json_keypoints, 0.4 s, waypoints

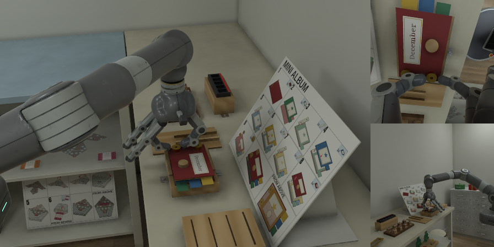R 567 289 59, 0 0 -100, -97 -23 0, 25, tips 0 -26 157, 30 125 157, 0 23 160, -30 125 157. Base. Camera 612 -726 746, -1 86 -52, 100 0 -3
{"arm": {"points": [567.2, 288.5, 178.8, 588.6, 293.9, 58.7, 545.0, 283.5, 58.8], "thumb": [0.0, -25.5, 157.5], "index": [30.3, 124.9, 156.7], "middle": [0.0, 22.5, 160.1], "ring": [-30.3, 124.6, 156.7]}, "base": [0.0, 0.0, 0.000]}

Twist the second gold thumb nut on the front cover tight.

{"arm": {"points": [566.6, 289.4, 178.3, 584.0, 293.7, 58.2, 548.5, 285.5, 58.3], "thumb": [0.0, -20.5, 157.5], "index": [30.3, 125.8, 156.5], "middle": [0.0, 17.6, 160.1], "ring": [-30.3, 124.3, 156.9]}, "base": [-0.7, 0.0, 0.000]}
